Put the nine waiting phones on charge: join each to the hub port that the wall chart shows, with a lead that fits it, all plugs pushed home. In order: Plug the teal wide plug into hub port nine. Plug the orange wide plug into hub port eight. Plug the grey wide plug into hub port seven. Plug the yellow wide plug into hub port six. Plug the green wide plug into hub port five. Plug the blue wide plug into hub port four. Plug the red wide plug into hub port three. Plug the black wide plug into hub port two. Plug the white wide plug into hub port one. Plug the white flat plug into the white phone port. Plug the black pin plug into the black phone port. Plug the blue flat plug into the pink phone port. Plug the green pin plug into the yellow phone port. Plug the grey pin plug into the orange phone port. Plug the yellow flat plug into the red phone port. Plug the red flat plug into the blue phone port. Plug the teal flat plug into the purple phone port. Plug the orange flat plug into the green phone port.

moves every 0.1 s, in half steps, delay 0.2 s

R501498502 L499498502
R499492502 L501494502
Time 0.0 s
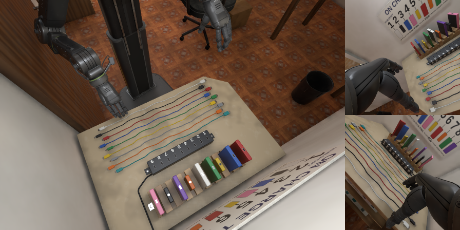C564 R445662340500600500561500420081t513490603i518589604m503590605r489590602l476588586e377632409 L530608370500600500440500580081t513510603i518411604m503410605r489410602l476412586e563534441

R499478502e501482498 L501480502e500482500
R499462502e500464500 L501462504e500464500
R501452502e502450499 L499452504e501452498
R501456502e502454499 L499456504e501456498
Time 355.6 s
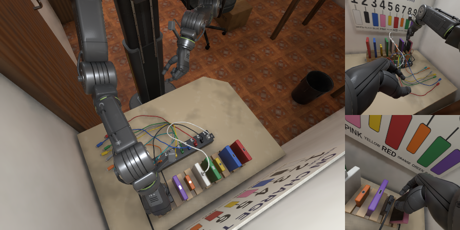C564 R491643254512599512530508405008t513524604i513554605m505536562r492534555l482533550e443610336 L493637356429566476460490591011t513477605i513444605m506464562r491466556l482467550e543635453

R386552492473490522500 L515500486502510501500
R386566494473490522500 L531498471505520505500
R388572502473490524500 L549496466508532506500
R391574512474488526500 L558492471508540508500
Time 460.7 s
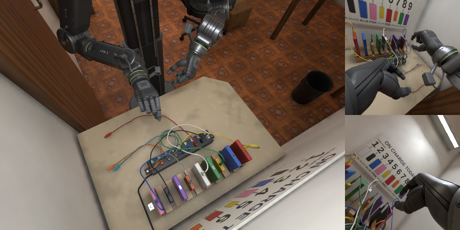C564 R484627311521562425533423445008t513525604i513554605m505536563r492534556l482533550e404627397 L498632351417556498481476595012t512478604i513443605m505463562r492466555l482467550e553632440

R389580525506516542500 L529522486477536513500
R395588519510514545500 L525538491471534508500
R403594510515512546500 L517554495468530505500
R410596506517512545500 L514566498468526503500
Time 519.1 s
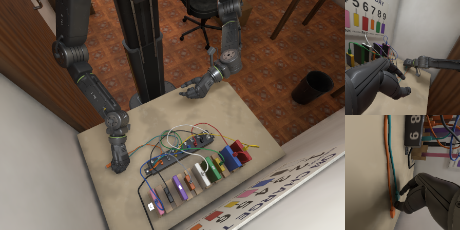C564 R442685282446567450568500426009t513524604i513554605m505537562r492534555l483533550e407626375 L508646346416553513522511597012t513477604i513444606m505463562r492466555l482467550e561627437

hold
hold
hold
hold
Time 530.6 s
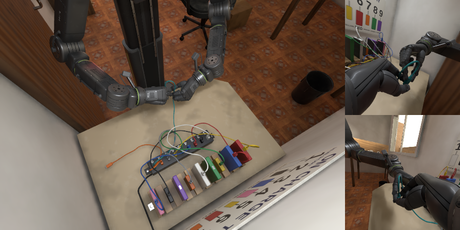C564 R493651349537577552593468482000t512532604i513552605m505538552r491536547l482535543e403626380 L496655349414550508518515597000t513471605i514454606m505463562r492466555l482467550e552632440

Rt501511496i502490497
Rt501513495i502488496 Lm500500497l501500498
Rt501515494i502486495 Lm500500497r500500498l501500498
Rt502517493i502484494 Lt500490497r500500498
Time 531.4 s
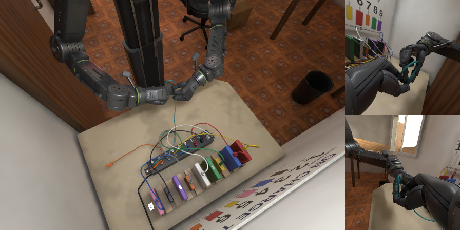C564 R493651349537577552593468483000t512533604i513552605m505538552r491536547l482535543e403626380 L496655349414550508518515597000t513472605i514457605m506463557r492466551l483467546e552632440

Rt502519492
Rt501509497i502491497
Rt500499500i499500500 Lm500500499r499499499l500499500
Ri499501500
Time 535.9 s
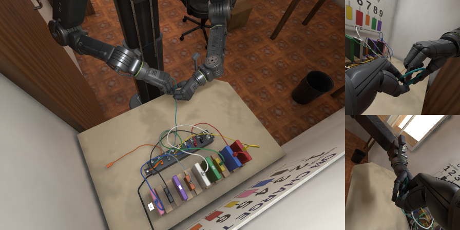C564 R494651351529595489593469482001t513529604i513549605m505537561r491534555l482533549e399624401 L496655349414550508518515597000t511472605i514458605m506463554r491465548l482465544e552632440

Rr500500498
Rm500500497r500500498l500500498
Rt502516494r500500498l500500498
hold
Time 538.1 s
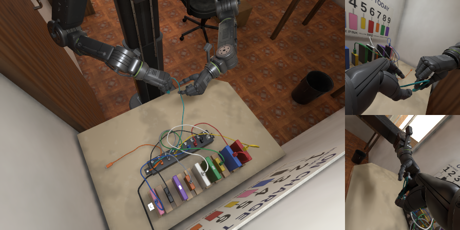C564 R493649350530595489593468484001t513530604i513549605m506538553r492536547l481535542e398624399 L509644349414551504511512599019t512483605i513439605m506463562r492466556l482468550e560629442

R540406427488476480500 L509448518512476492500
R550408418490478480500 L473466524514472492500
R550418405495486481500 L450478529516468491500
R545428394500496485500 L440484529516464491500
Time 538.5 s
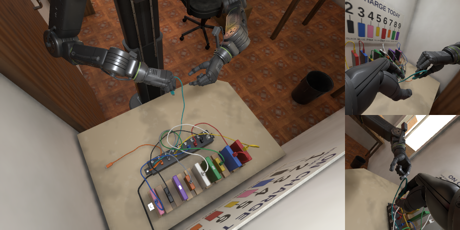C564 R498635340540591488592460498001t513530604i513549605m506538553r492536547l481535542e399624384 L515633350417555495498505600019t512483605i513439605m506463562r492466556l482468550e567626447

R533442381506508492500e563494406 L435488528516464491500
R523454373512516499500e563490414 L434496525516464491500
R512466366516526504500 L433508519516466491500
R507474363519532507500 L433520513514470492500
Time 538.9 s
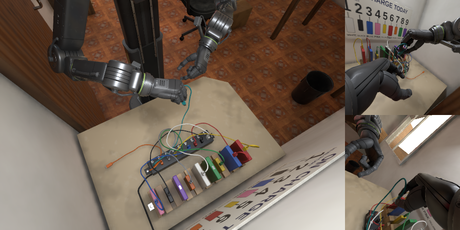C564 R505623321546588489588453499001t513530604i513549605m506538553r492536547l481535542e407623365 L505631355422560485478496597019t512483605i513439605m506463562r492466556l482468550e560630451

R501482363520538511500 L443532505509478493500
R496488366522540512500 L459534501505486495500
R494496373522542512500 L477526500
R492502382524542512500
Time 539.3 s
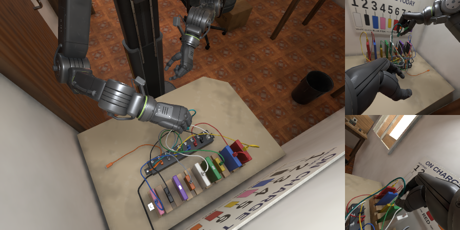C564 R506619297541591492588458479001t513530604i513549605m506538553r492536547l481535542e417619351 L495634356428565477462490592019t512483605i513439605m506463562r492466556l482468550e544635453

R493510394524542512500
R492516405525542514500
R493524417522542512500
R492530427522544512500
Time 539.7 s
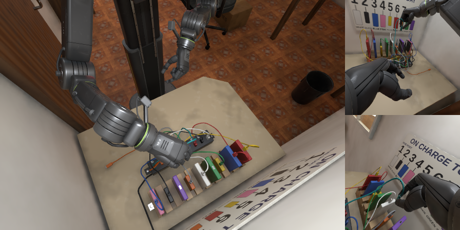C564 R505620277534594498583469453001t513530604i514549605m506538553r492536547l481535542e425614341 L493637356429566476460490591019t512483605i513439605m506463562r492466556l482468550e540636453

R493538440524544512500
R495544452524544510500
R496550464524542510500
R497556474523542508500
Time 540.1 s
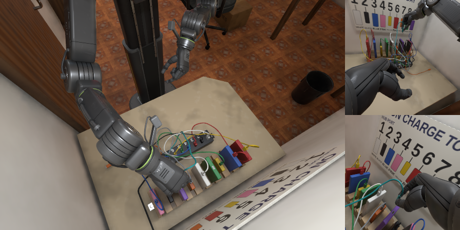C564 R503625265528596505570483431001t513530604i514549605m506538553r492536547l481535542e432610336 L493637356429566476460490591019t512483605i513439605m506463562r492466556l482468550e540636454

R498558486523540508500
R498556494519536507500
R498540501512524505500
hold
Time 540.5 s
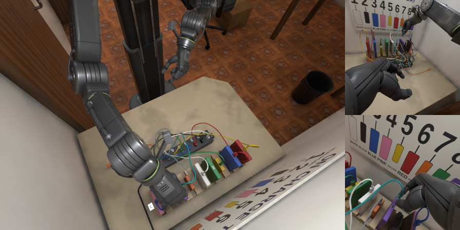C564 R502633260526596512552497415001t513530604i514549605m506538553r492536547l481535542e437609335 L493637356429566476460490591019t512483605i513439605m506463562r492466556l482468550e540636454

hold
hold
R501500504
hold
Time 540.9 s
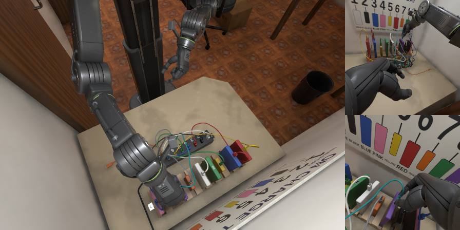C564 R502637260525596514546501411001t513530604i514549605m506538553r492536547l481535542e439610335 L493637356429566476460490591019t512483605i513439605m506463562r492466556l482468550e540636454

hold
hold
R501498504
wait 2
R501500504499502498500
R499502504498504494500t503517493i503482492r500501500
R499504504
R499504504
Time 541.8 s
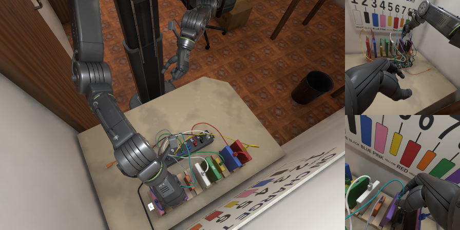C564 R502638260526596513545500411001t513530604i514549605m506538553r492536547l481535542e439610336 L493637356429566476460490591019t512483605i513439605m506463562r492466556l482468550e540636454

R501502504i500481491
R501502504
R501502504t506516494i500480491
R501502504
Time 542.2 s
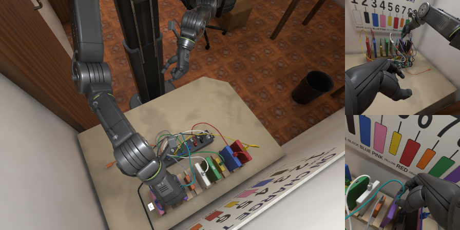C564 R502639260528595512544499410000t511530603i516549605m506538553r492536547l481535542e438611337 L493637356429566476460490591019t512483605i513439605m506463562r492466556l482468550e540636454

Ri502481492
hold
hold
hold
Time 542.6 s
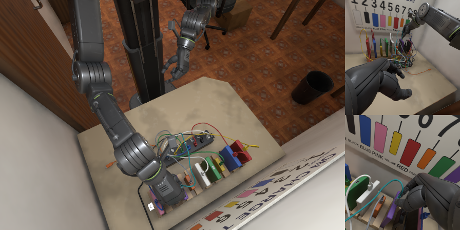C564 R502639260528595512544499410001t515529604i513548605m506538553r492536547l481535542e438611337 L493637356429566476460490591019t512483605i513439605m506463562r492466556l482468550e540636454

Rt500518493i503483492
hold
hold
Rt503518493i497481491
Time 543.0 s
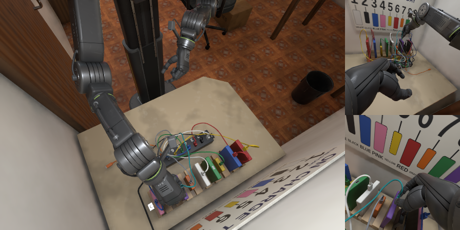C564 R502639260528595512544499410001t515529604i518548605m506538553r492536547l481535542e438611337 L493637356429566476460490591019t512483605i513439605m506463562r492466556l482468550e540636453

hold
Rt509517494i497481491
Ri500481491
hold
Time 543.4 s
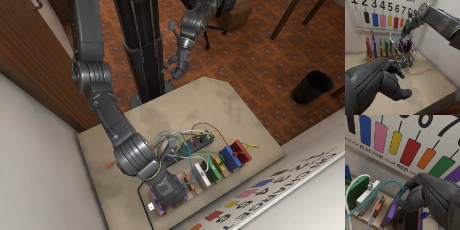C564 R502639260528595512544499410000t510530603i516548605m506538553r492536547l481535542e438611337 L493637356429566476460490591019t512483605i513439605m506463562r492466556l482468550e540636453

Ri502483492
Rt501519493i503483493
Rt499519492i500482491
Rt502519493i495480490
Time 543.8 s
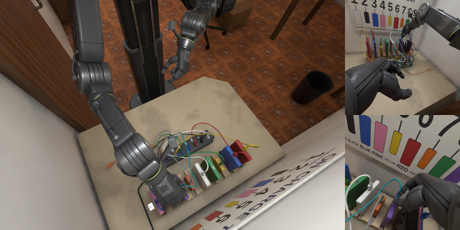C564 R502639260528595512544499410001t518529604i521547605m506538553r492536547l481535542e438611337 L493637356429566476460490591019t512483605i513439605m506463562r492466556l482468550e540636453

hold
Rt507518493i501482492
Rt504519492i503484493
hold
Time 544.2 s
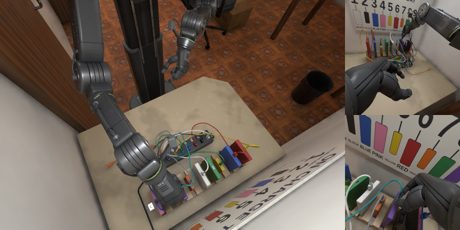C564 R502639260528595512544499410002t516528605i513547605m506538553r492536547l481535542e438611337 L493637356429566476460490591019t512483605i513439605m506463562r492466556l482468550e540636453

hold
Rt499518493
hold
Rt497517493i503482492
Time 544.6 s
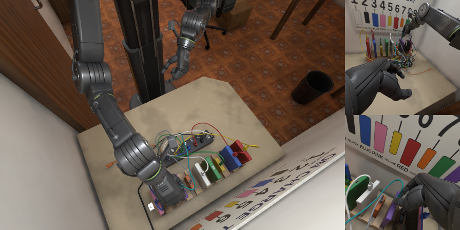C564 R502639260528595512544499410000t519530604i513548605m506538553r492536547l481535542e438611337 L493637356429566476460490591019t512483605i513439605m506463562r492466556l482468550e540636454

hold
hold
Ri499481491
hold
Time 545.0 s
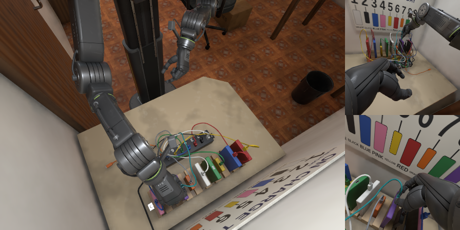C564 R502639260528595512544499410001t515530604i519548606m506538553r492536547l481535542e438611337 L493637356429566476460490591019t512483605i513439605m506463562r492466556l482468550e540636453

Rt505517494i499480491
R501500502t506517493i502481491
hold
Ri503483493
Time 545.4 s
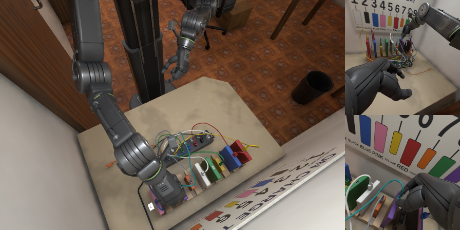C564 R502639260528595512544499410001t514529604i514548605m506538553r492536547l481535542e438611337 L493637356429566476460490591019t512483605i513439605m506463562r492466556l482468550e540636453

Rt501519493
hold
Rt499518493i503482492
hold
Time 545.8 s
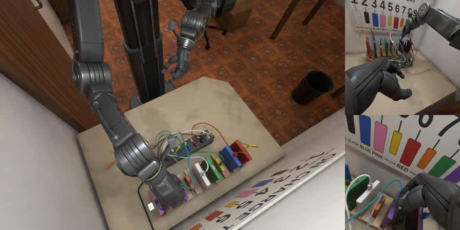C564 R502639260528595512544499410001t517530604i513548605m506538553r492536547l481535542e438611337 L493637356429566476460490591019t512483605i513439605m506463562r492466556l482468550e540636453

hold
Rt501517493i499480490
hold
Rt505517493
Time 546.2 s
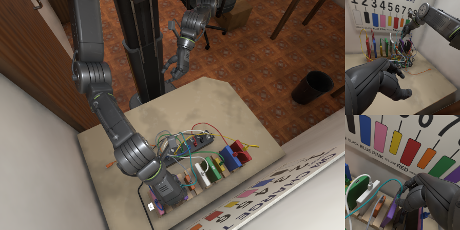C564 R502639260528595512544499410000t513531604i519548606m506538553r492536547l481535542e438611337 L493637356429566476460490591019t512483605i513439605m506463562r492466556l482468550e540636454

hold
Rt506518493i501482492
hold
hold
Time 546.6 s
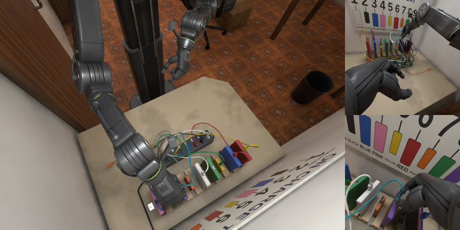C564 R502639260528595512544499410001t513529604i516548605m506538553r492536547l481535542e438611337 L493637356429566476460490591019t512483605i513439605m506463562r492466556l482468550e540636453

hold
Rt500519493i503483493
hold
hold
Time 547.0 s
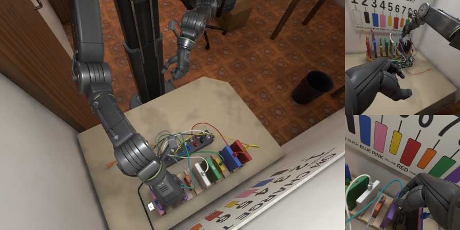C564 R502639260528595512544499410001t517529604i513548605m506538553r492536547l481535542e438611337 L493637356429566476460490591019t512483605i513439605m506463562r492466556l482468550e540636453

Rt500517493i500480490
hold
R501498502t503515494i499482491
R501496502t504515495i501485494
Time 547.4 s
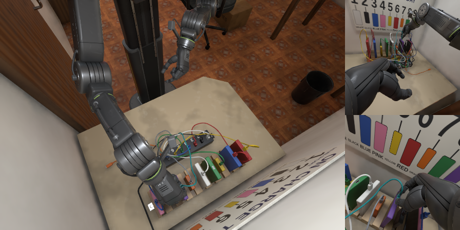C564 R502639260528595512544499410001t513530604i516548606m506538553r492536547l481535542e438611337 L493637356429566476460490591019t512483605i513439605m506463562r492466556l482468550e540636454

R501492502t504515495
Rt504514495i499486494
Rt502514495i502487495
hold
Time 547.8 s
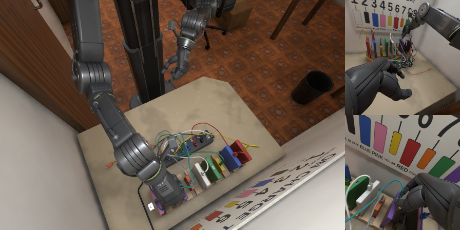C564 R502639260528595512544499410002t516529604i513548605m506538553r492536547l481535542e438611336 L493637356429566476460490591019t512483605i513439605m506463562r492466556l482468550e540636453

Rt499513495
Rt499513496
hold
hold
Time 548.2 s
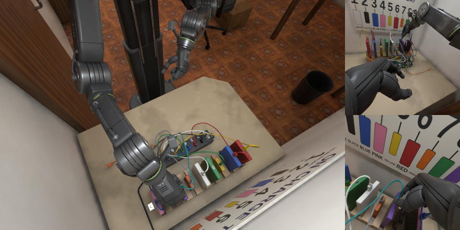C564 R502638260528595512544499410002t516529604i513548605m506538553r492536547l481535542e438611336 L493637356429566476460490591019t512483605i513439605m506463562r492466556l482468550e540636453

hold
R499498502498492494500
R499500502497484490500
R496500501496478487500
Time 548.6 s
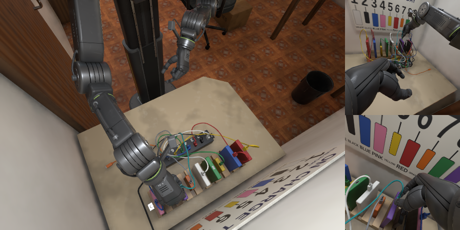C564 R502638260528595512544499410002t516529604i513548605m506538553r492536547l481535542e438611336 L493637356429566476460490591019t512483605i513439605m506463562r492466556l482468550e540636453

R496500501498478486500t498513495
R498500501499484490500
R501502502
R501502504
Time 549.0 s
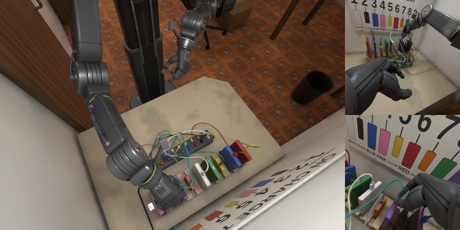C564 R502639260533593515554494416002t514529604i513548605m506538553r492536547l481535542e437611336 L493637356429566476460490591019t512483605i513439605m506463562r492466556l482468550e540636454

R501502504
R501504504
hold
hold
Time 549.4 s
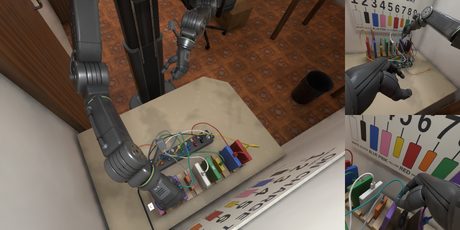C564 R502639260534593516556493417002t513529604i513548605m506538553r492536547l481535542e437610336 L493637356429566476460490591019t512483605i513439605m506463562r492466556l482468550e540636454

hold
R501502504499506502500t501515495i503485494
R503504503498510507500t503523490i505477488l501500501
R504504505496514509500t503525489i505476487
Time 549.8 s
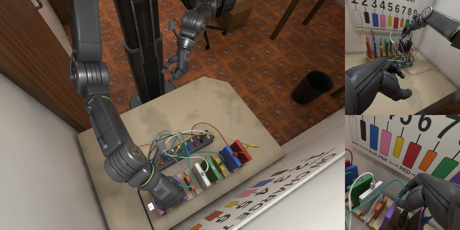C564 R502639260534593515556493417002t513529604i513548605m506538553r492536547l481535542e437610336 L493637356429566476460490591019t512483605i513439605m506463562r492466556l482468550e540636453

R504504507496514509500i505476487
R504506505i505476488
hold
hold
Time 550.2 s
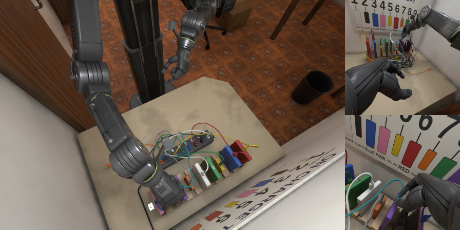C564 R502639260531594511550494414001t514529604i513547605m506538553r492537547l482535543e437611337 L493637356429566476460490591019t512483605i513439605m506463562r492466556l482468550e540636453

hold
R501506502t503530484i507471482
R501508502501502502500t503531483i507469481
R501510502502504501500t503531483
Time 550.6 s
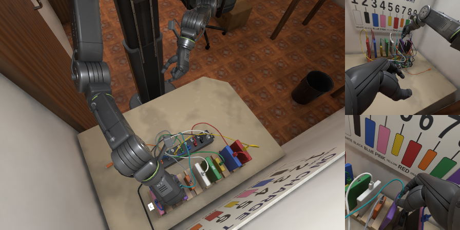C564 R502640260531595511549494413001t514530604i513548605m506538553r492537547l482535543e437612337 L493637356429566476460490591019t512483605i513439605m506463562r492466556l482468550e540636453

hold
R501510502502502501500
R501512502
hold
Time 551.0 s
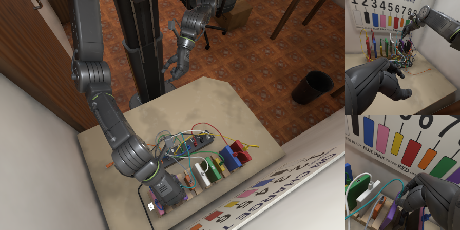C564 R502640260530595511548495412000t514530604i513548605m506538553r492537547l482535543e438612337 L493637356429566476460490591019t512483605i513439605m506463562r492466556l482468550e540636453

hold
hold
R499510502t502532482i507467479
R499512502t502533482i507467478
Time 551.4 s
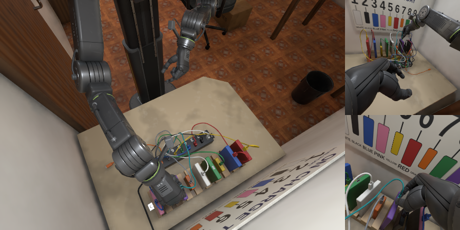C564 R503640260530595511548495412000t514530604i513548605m506538553r492537547l482535543e438612337 L493637356429566476460490591019t512483605i513439605m506463562r492466556l482468550e540636453

R497514505498500501500
hold
hold
R499514502 L498500501
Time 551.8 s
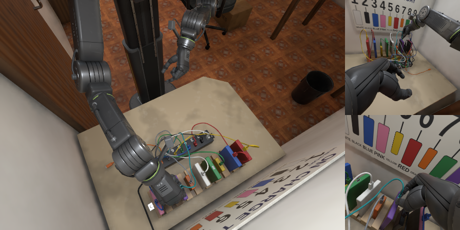C564 R502640260530595511548495412000t514530604i514548605m506538553r492537547l482535543e438612337 L493637356429566476460490591019t512483605i513439605m506463562r492466556l482468550e540636453

hold
hold
R499514502502502501500
R499514502502504501500
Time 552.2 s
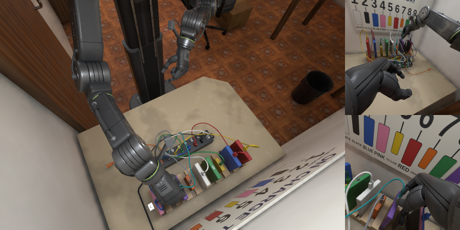C564 R502640260531595510548494412000t514530604i514548605m506538553r492537547l482535543e438612337 L493637356429566476460490591019t512483605i513439605m506463562r492466556l482468550e540636453

R501516502
R501516502500504500500
hold
R499512502
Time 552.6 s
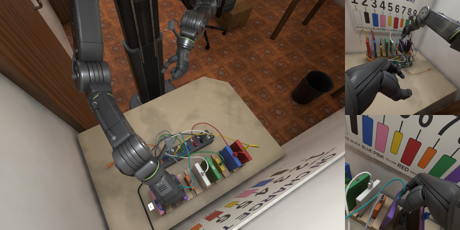C564 R502641260531595510546495411000t513530604i514548605m506538553r492537547l482535543e438612338 L493637356429566476460490591019t512483605i513439605m506463562r492466556l482468550e540636453

R499512502501500502500
hold
hold
R501504504t503530484i506469481l500500499
R501498504t502521491i504478489
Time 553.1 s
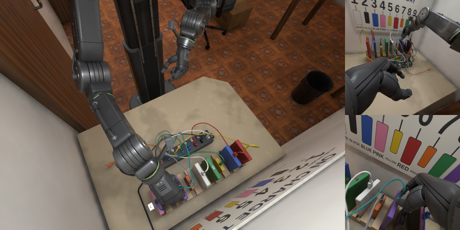C564 R502641260531595510546494411000t513530604i514548605m506538553r492537547l482535543e438613338 L493637356429566476460490591019t512483605i513439605m506463562r492466556l482468550e540636453

Rt500507498i501492497l500500501
Rt500499500i501500500l500500501
Ri500501500
Rt500499500i500502500
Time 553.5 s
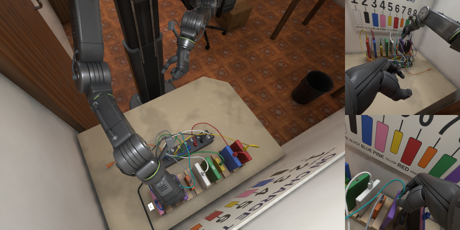C564 R502641260530595510546495411002t513529604i514548605m506538553r492536547l482535543e438613338 L493637356429566476460490591019t512483605i513439605m506463562r492466556l482468550e540636453

Rt500499500i500502500
Rt500495500i500504500m500500501r500499501l500500501
Ri499505500m500501503r500500503l500500502
Ri499503500m500498506r500499504l500499503
Rm500499506r500499502l501497503
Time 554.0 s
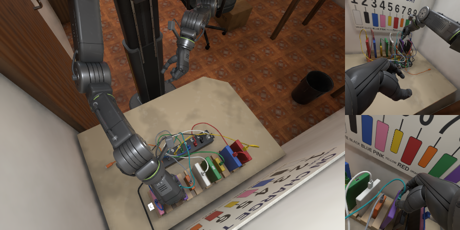C564 R502641260530595510546495411006t513526604i514552605m506538553r492536548l482535543e437613338 L493637356429566476460490591019t512483605i513439605m506463562r492466556l482468550e540636453

R501496502r500498504l501498503
R498490501
R493482498m499500502r500499504
R484470496r500500502l500500501
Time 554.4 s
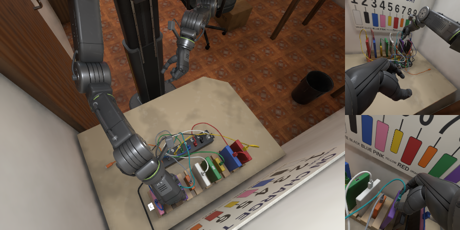C564 R502641260530595510546495411010t513523604i513555605m506537560r492535552l482533547e437613338 L493637356429566476460490591019t512483605i513439605m506463562r492466556l482468550e540636454

R479458493498500501500t500501500i500499500m500500502l500500502
R479432500492504502500t500504500i500496499m500500501l500500501
R477408508485508504500t500501501i500499500l500500501
R465398524473514508500t500502500i500497500
